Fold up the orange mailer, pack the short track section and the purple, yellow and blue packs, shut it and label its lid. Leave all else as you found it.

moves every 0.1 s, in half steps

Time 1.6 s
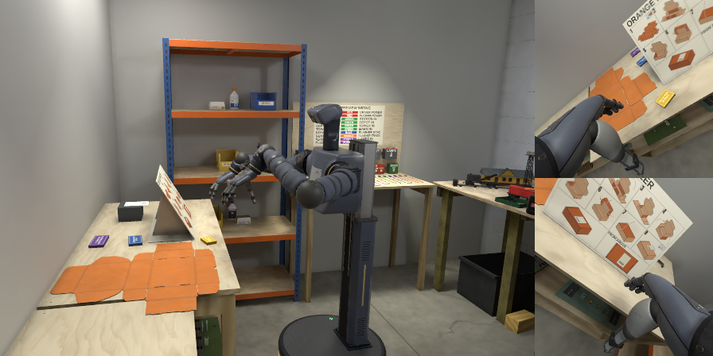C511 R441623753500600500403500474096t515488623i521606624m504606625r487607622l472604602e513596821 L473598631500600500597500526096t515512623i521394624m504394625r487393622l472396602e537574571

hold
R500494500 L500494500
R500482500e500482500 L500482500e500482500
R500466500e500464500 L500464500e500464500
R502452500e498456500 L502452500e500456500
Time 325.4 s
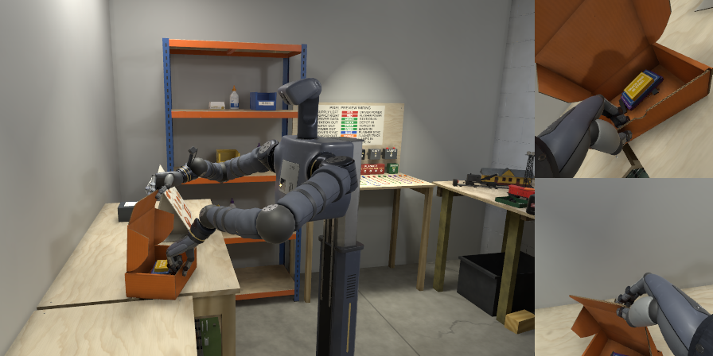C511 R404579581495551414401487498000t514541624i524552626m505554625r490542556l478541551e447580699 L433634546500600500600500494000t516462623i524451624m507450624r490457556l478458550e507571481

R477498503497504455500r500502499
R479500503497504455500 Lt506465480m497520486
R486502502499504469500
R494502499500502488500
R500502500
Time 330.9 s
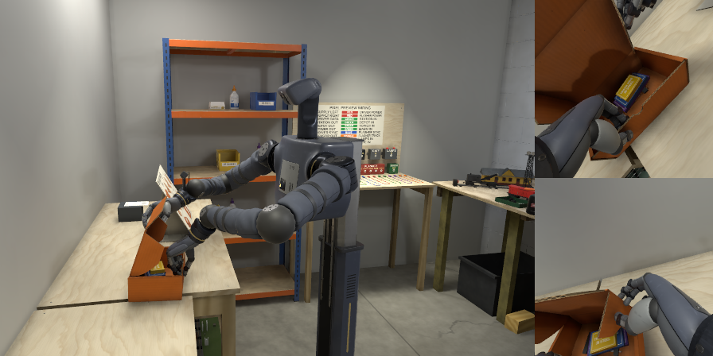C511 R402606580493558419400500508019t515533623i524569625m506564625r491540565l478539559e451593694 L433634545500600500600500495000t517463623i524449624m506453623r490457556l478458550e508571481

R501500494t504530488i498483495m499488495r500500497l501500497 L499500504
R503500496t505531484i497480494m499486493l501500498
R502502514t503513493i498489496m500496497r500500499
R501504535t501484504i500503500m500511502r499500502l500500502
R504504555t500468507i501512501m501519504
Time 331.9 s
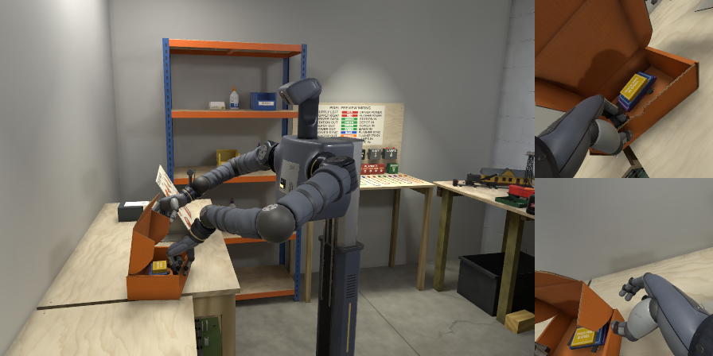C511 R404608601493557418400499508045t515517624i524577626m506576625r490540566l478539559e461577712 L433634546500600500600500494000t517462623i524450624m506452623r490457556l478458550e507571481

Rt500501500
hold
hold
Lt502464480
R495500491500496500500t500495500i500505500m500505500 L500504500
R490502472500490498500 L500510500
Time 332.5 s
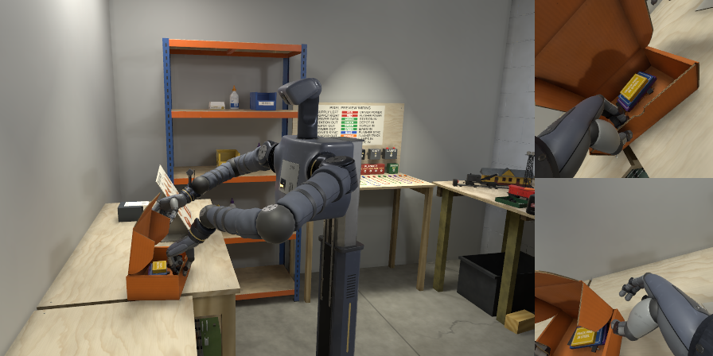C511 R403608600494557418400500507046t515517624i524577625m506577625r490540566l478539559e460577712 L433634546500600500600500494000t516462623i524450624m506452623r490457556l478458550e507571482

R484502457500486500500e472518473 L500514498
R481500453500484500500e467516467
R484500457500486500500t500501500i500499500m500499500
R494502463t500501500m500499500
R499500467t500505500i500498500m500498500
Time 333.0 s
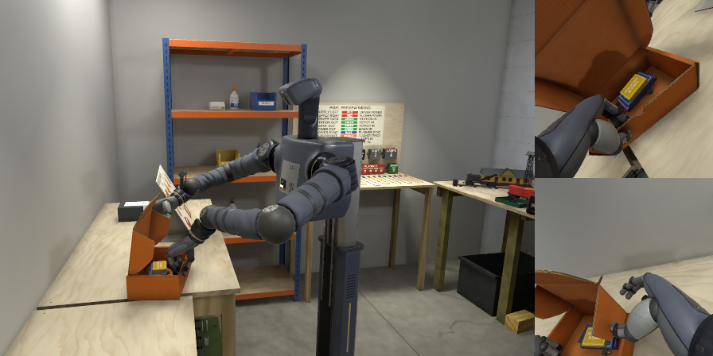C511 R401608588504557418400500495052t515513624i524581625m506581625r490540566l478539559e453583704 L433634546500600500600500494000t516462623i524450624m506452623r490457556l478458550e507571482

R503494470t501516498i500493499m500493498r500500498l501500498
R502492472t502527495i499488499m500488497r500500497l501500497
R500494474t504539487i498480496m499481494
R498496475t503528490m500485496r500500497l501500497
R498498473t502513496i499490498m500489498r500500497
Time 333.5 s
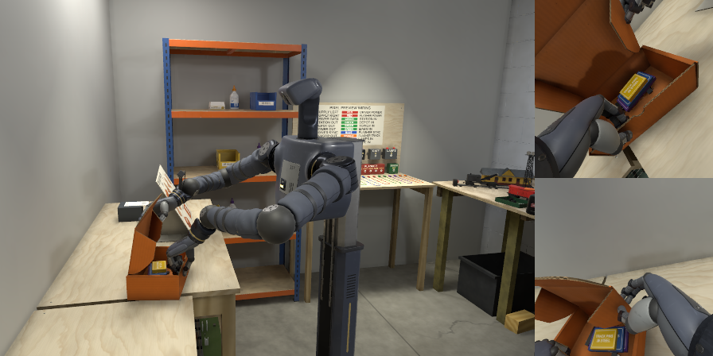C511 R401607582504557418400500495005t516545617i522564623m506566622r490540563l479539556e450588698 L433634546500600500600500494000t516463623i524450624m506452623r490457556l478458550e507571481

R498498475t501506499i500492499m500490498l501500498
R497500477t501503500i500494499m500491499r500500497l500500498 Li494518491m498516490
R499500480t502510496i500492498m499487496l500500498
R501502480t502507498i500496499m500490498r500501497l500500498
R501504480t504517491i499491497m499485494l500501498
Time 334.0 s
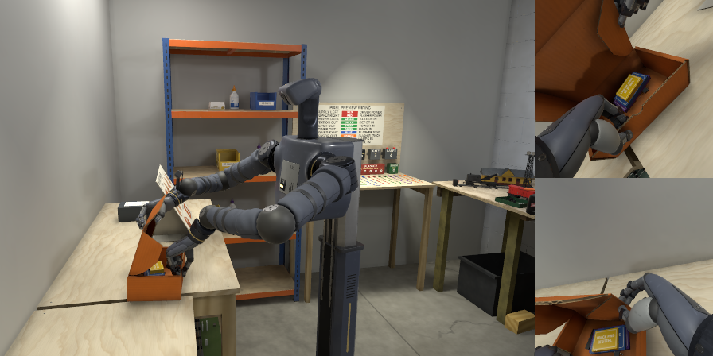C511 R399606578503558418400499496003t514544619i523559623m506565623r490540559l479539553e448590694 L433634545499600499600501495000t516463623i524449625m506453623r490457556l478458550e508571481

R501504482i499492497
R501502482t505520489i499490496m499483492r500501499
R503502482t505523488i499487496m499479492l500501499
R502504484r500501499
R502504486t506523488i498487496m499478491r499501499l500501499 Lt501464479i495519489m498514490
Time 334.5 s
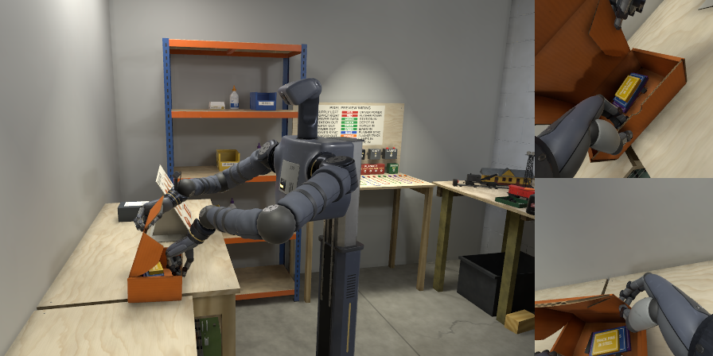C511 R398606576502558418400499496000t514546619i523557623m505564624r490541557l478541551e447591691 L433634545499600499600501495000t517463623i524449625m506453623r490457556l478458550e508571481

R504504486t507524487m500477490r499501499 L505514507
Rt508524486r499501499l500501500
Rt505513494i499494498m502488495
Rt500499500i501500500m496500500r501500500l500499500
R509504495m495502500l500499500
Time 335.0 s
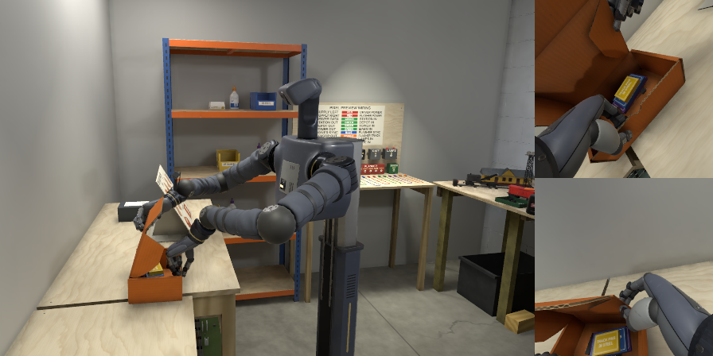C511 R398606575503557418400499496000t512546619i523557624m506564624r490542556l478542551e447591691 L433634545499600499600501495000t516462623i522449624m506453623r490457556l478458550e508571481

R512504502t501498500i500501500m498502500
R510504512t502497500i500502499m499502499
R509504524t503496500i499503499m499503499
R507502533t504478504i500515501m499513500r500499504l501500501
R504502541t505468504i501522501m501518500l501499505
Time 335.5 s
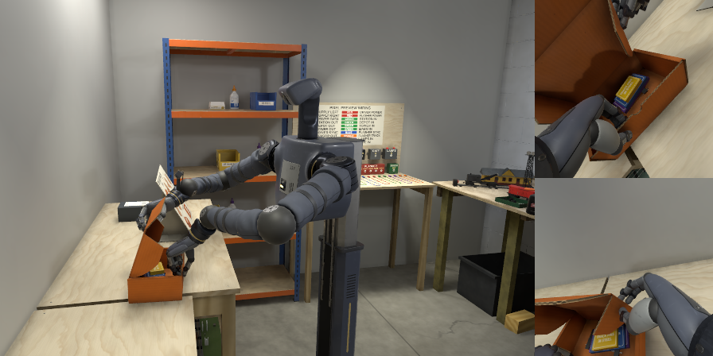C511 R400606579504557418400500495015t512538620i524566624m503571624r491542557l478541551e449589696 L433634545499600500600501494000t516462623i522449624m506453623r490457556l478458550e508572481

R503502549t503473504i500522501m502514501r499499507l501499504
R503500557t501488501i499516499m503503500r499499505l500499503
R501500561i499501500m502495500r499499505l501498503
R500500563t500501500i500494500r500500502 Lt501465480i497519490m498514491
R501502549t500501501i500492501r500500502l501499502
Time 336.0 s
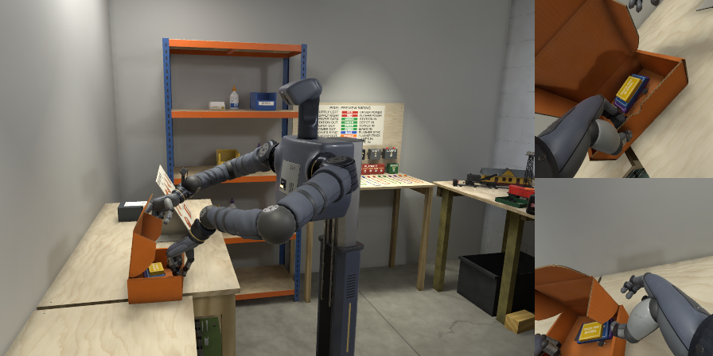C511 R401606595504557418400500495053t515514624i524584625m506580625r490540565l479538557e456578709 L433634545499600500600501494000t516462622i522449624m506453623r490457556l478458550e508571481

Rl500500501
hold
R498502500i500499500l500501501
hold
Rt500491500i500508500m500509501l500501501 L502510502
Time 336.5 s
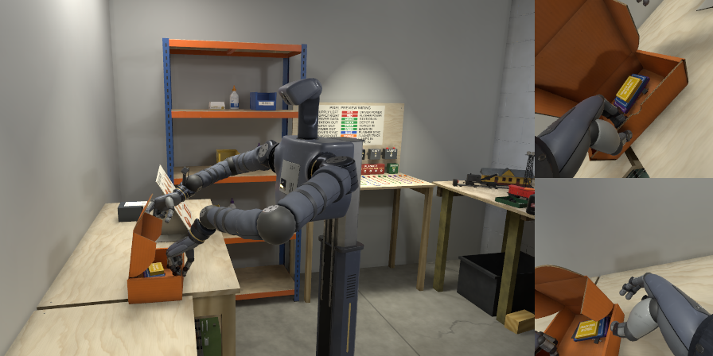C511 R401606597504557418400500495050t515515625i524579625m506579625r490540566l479539559e458575711 L433634545499600500600501494000t516462622i522449624m506453623r490457556l478458550e508571481

Rt500485500i500515500m500515501 L502502502
Rl500500501 L505498505500504498500
L509498505500510500500
L513498506500514500500t500465480
L517498507500518500500
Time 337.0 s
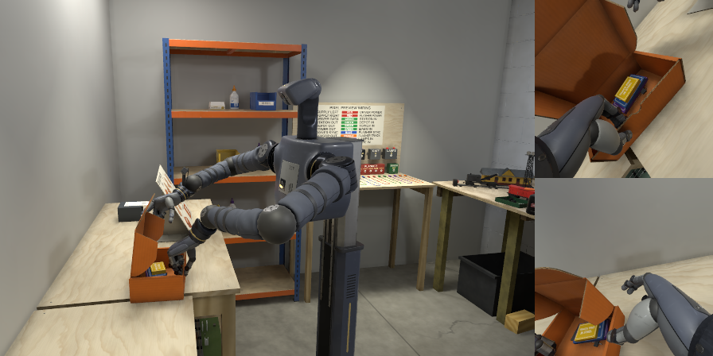C511 R401607598504557418400500495079t515500625i524594625m506594626r490540566l478539560e458575711 L435634547500600500599500488000t516462622i522449624m506453623r490457556l478458550e508571481

L517500507500518500500
L513500506500516500500
R501510508504492501500 L507498505500512500500t499481492i499510496m499507496
R504528527510480502500 L504498503500506500500t499500500i500501500m500501500
R505542535514472504500 Lt500501500i500499500m500499500
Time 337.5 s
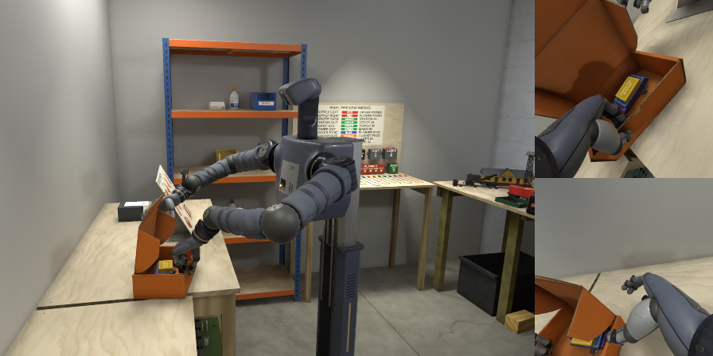C511 R402610600509560421401500488080t515499625i524594625m506594626r490540566l478539560e458572712 L438634548500600500597500476000t516463623i523448625m506452624r490457556l478458550e510570479

R504550529516470504500 Lt499502500i500498500m500497500
R502554514516470504500 L500490500t499503499i500496499m500496499
R501558496515470506500 L500472498t499507500i500491500m500486500r500501502l500501501
R499558480515468506500 L500448498t499518500i500482500m500479501r500501504l501502505e497464495
R498554471516468504500 L500430500t499523501i500477501m500474502l500501504e497454493
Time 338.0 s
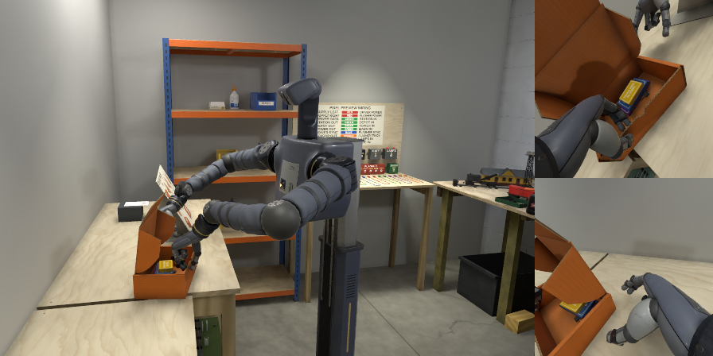C511 R403625602527571435408499460080t515499625i524594625m506594626r490540566l478539560e454572709 L438627548500600500597500476018t515472623i523438625m506439624r490458558l478459552e510566478

R500540474512476504500 L504426474509498497500t500516501i501481500m500480501r500501506l501502504e526458478
R502518486506488503500 L511434429527494496500i501489500l500501504e576470455
L512444393539492496500m500495500r500501505l501501504e607480446
L508452380543492495500r500500502
L492464379543490495500r500500502l500500502
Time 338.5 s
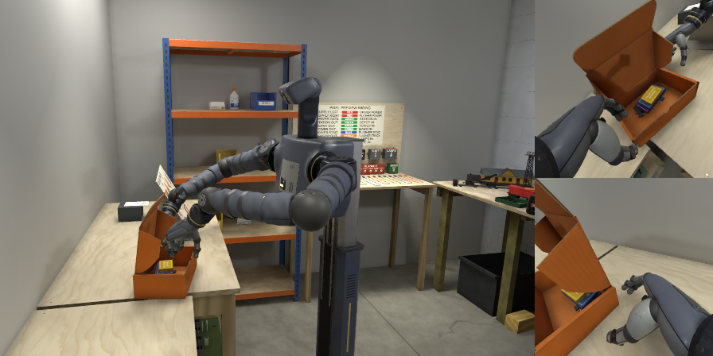C511 R403630599533575443413500450080t515499625i524594625m506594626r490540566l478539560e451576704 L440610529502597525598502481054t515488624i524419625m507419625r490459565l479461558e529558468

L474476381541490494500
L448488401541490494500l500500501
L418496431543490495500
L398504468541492494500
L392510508541492496500
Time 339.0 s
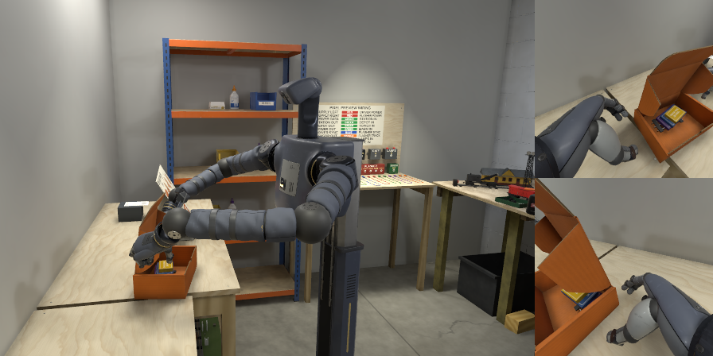C511 R403630599533575443413500450080t515499625i524594625m506594626r490540566l478539560e451576704 L423606507503579561600502492054t515488624i524419625m507419625r490459566l479461560e524567471

L404514548541490496500e411540553
L425516582541488494500
L454510576531490497500
L484506540514496498500
L497500510
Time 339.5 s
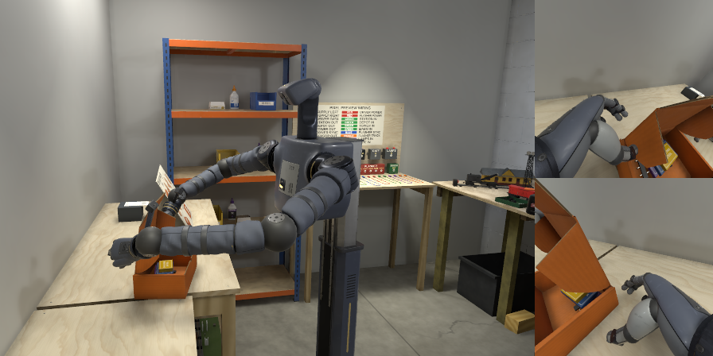C511 R403630599533575443413500450080t515499625i524594625m506594626r490540566l478539560e451577705 L405608523501557582600500499054t515488624i524419625m507419625r490459566l479461560e509577482

hold
hold
L502500500
L502500500
R500500502
